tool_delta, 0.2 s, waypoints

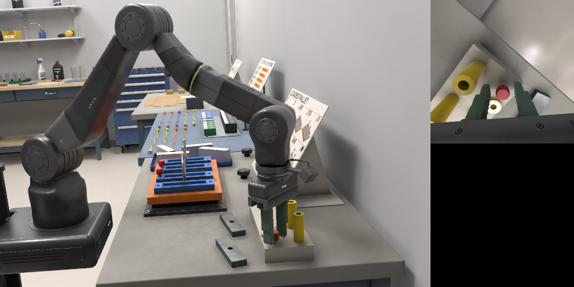R 100 402 875, 0 100 -1, -67 0 -74, 36. Base. Camera 454, -1 23 97, 100 6 0

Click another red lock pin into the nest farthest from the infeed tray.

R500501500500500500473 B500500500
